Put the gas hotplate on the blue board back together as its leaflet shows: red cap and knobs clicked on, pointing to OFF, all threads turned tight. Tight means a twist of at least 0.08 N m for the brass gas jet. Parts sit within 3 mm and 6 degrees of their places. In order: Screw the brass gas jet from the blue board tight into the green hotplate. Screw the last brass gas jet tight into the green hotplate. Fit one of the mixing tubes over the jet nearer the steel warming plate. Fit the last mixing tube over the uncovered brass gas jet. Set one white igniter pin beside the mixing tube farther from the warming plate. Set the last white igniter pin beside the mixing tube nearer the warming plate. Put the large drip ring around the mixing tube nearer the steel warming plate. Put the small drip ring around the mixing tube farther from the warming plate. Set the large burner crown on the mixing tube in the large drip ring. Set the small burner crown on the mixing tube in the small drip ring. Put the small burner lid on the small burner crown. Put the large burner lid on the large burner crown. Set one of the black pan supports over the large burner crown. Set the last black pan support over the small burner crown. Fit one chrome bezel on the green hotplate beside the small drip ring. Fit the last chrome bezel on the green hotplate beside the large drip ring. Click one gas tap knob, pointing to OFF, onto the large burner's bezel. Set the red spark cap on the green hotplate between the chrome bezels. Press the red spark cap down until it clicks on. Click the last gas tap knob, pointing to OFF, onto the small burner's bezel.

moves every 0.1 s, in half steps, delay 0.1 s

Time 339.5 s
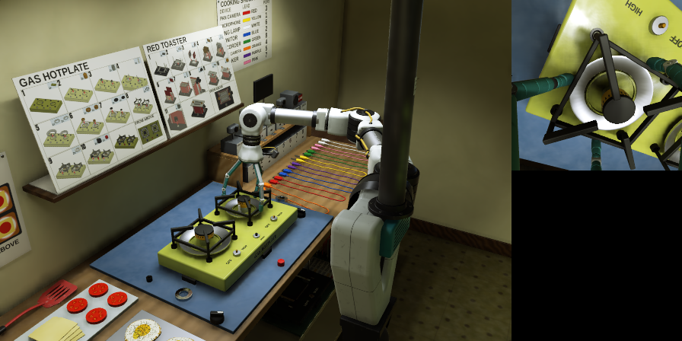C526 R492703606494599490448488415127t500459699i572540700m425542700e584634599

R501492496t500501499i494499501m506499501
R501488496t500499500i501500500m499500500
R501484496t500499500i501501500m499501500
R501480496t500498500i501501500m499501500
R502480497t500498499i501502500m499502500
R501480496t500493500i504503500m496503500
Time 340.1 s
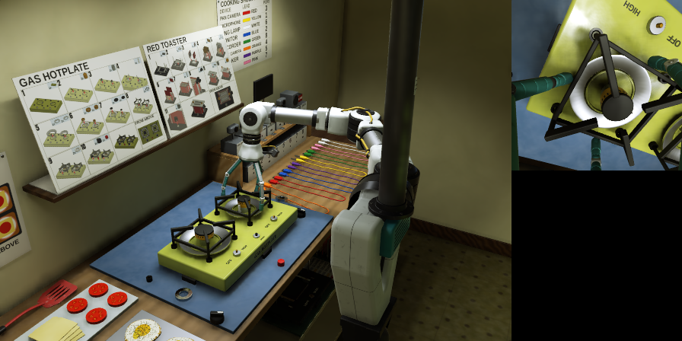C526 R492701606494599489448488415132t500456699i574541700m423543700e584634599

R501476498t500482501i509506500m494504500
R501474498t500473501
R499468497t500468501m498502500
R501464496t500470500i501501500
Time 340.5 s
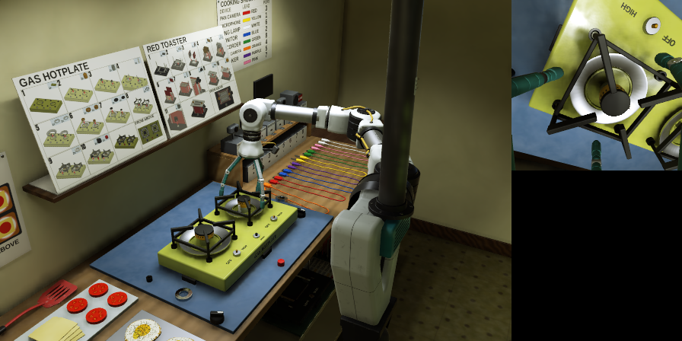C526 R492699606494599489448488415157t500436699i583547700m417547700e584633599

R501458496t500480500
R501456496
R502464497
hold
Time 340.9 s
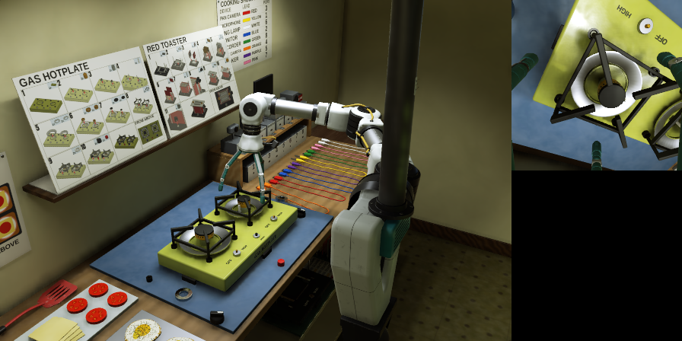C526 R492692606494599489448488415175t500405700i584548699m416548700e584631599

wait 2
R499496497
hold
R501496498t500502500i497499500m503499500
R510490510502492501500t500508500i492496500m507496500
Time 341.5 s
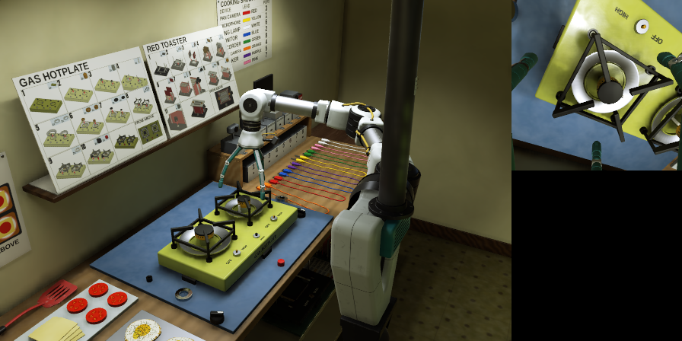C526 R492691606494599489448488415175t500405700i584548700m417548700e583631599

R523484526501480503500t500511500i490494500m510494500
R542484548501464506500t500511500i490494500m510494500
R557488566499452509500t500511500i490494500m509494500
R566492580499442512500t500511500i490494500m509495500
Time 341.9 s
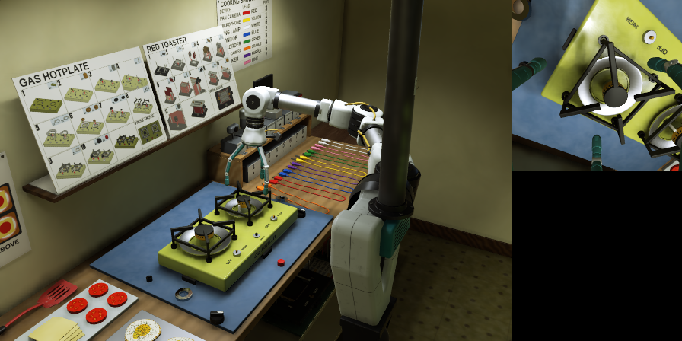C526 R496689612493599488462487409147t500421700i569540700m431540700e587631599

R573496587499438512500t500510500i490494500m509495500
R577498590501436513500t500511500i490494500m510495500
R577502590501434513500t500511500i490494500m510494500
R574510590503434514500t500511500i490494500m510494500
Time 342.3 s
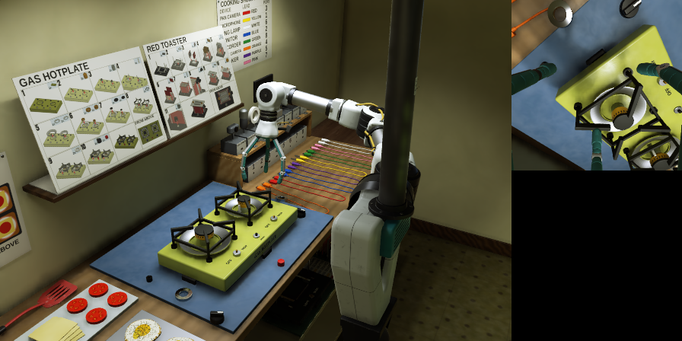C526 R508689626491598485495484401117t500436700i556532700m443533700e594632598

R573520587503436514500t500511500i490494500m510494500
R568538581503440514500t500511500i490494500m510494500
R562554572502446511500t500511500i490494500m510494500
R549572559503456509500t500511500i490494500m510494500
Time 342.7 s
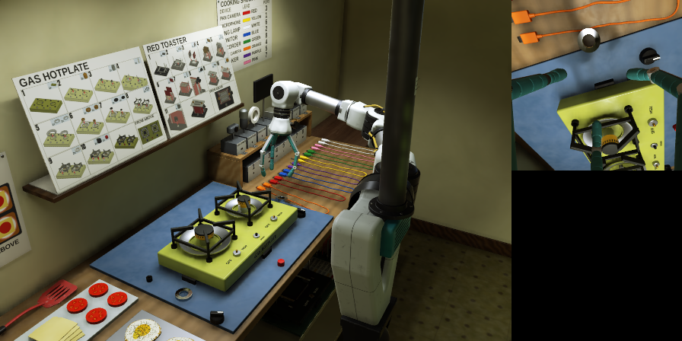C526 R518694640489598482528486405087t500450700i543524700m456525700e597634598

R540586545502466508500t500512500i490494500m510494500
R527594528503478507500t500501500i499499500m501499500e499526502
R517592517502486504500t500506499i492496499m508496499e498524499
R510576507t500503500i497499500m502499500
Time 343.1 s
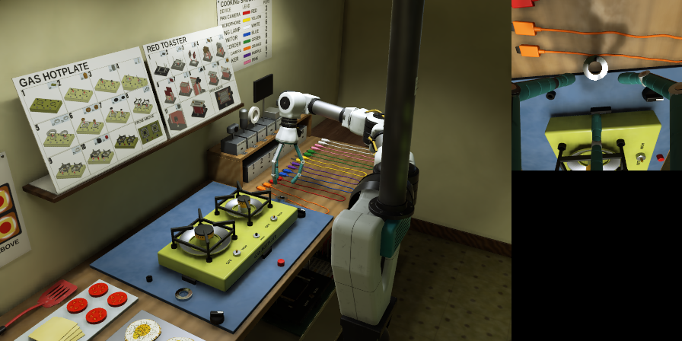C526 R523706646489597481542487410071t500458700i536520700m463521700e597637598

R504556501t500505500i496498500m504498500
R502532497t500505499i494497499m506496499
R501514496t500511498i486492497m515491497
Rt500499500i501501500m500500501
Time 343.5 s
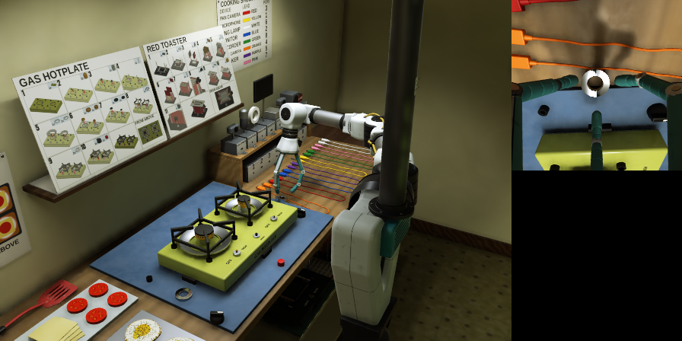C526 R524716646488597481544488411048t500468699i525515698m474515698e597639598

Rm495503501
Rt500494501
hold
R501500496t500502500i499499500m501499500
